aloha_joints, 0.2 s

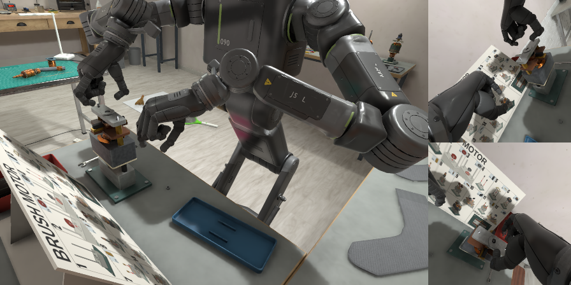R joints 74 32 -71 119 46 -99 76, 446 -75 1046, -2 0 -100, 100 0 -2, 29, tips 16 16 107, 16 78 107, 6 43 74, -10 40 66, -22 39 60. L joints 46 50 -53 128 40 -59 34, 438 104 1017, 25 -18 -95, -78 55 -31, 15, tips 15 -26 124, 15 -68 125, 7 -44 74, -10 -40 66, -21 -39 60. Torso joints 358. Base. Camera 694 490 1303, -64 -56 -52, -69 72 6
[0.801, 0.881, -0.917, 2.239, 0.696, -1.029, 0.599, 0.15, 0.015, -0.026, 0.124, 0.015, -0.068, 0.125, 0.007, -0.044, 0.074, -0.010, -0.040, 0.066, -0.021, -0.039, 0.060, 1.297, 0.554, -1.240, 2.070, 0.809, -1.722, 1.322, 0.30, 0.016, 0.016, 0.107, 0.016, 0.078, 0.107, 0.006, 0.043, 0.074, -0.010, 0.040, 0.066, -0.022, 0.039, 0.060, 0.358, 0.000, 0.000, 0.000]

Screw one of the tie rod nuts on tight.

[0.801, 0.881, -0.917, 2.238, 0.696, -1.028, 0.599, 0.15, 0.015, -0.026, 0.124, 0.015, -0.067, 0.125, 0.007, -0.044, 0.074, -0.010, -0.040, 0.066, -0.021, -0.039, 0.059, 1.306, 0.555, -1.232, 2.070, 0.823, -1.727, 1.314, 0.31, 0.016, 0.017, 0.107, 0.016, 0.077, 0.107, 0.006, 0.043, 0.074, -0.010, 0.040, 0.066, -0.022, 0.039, 0.060, 0.358, 0.000, 0.000, 0.000]
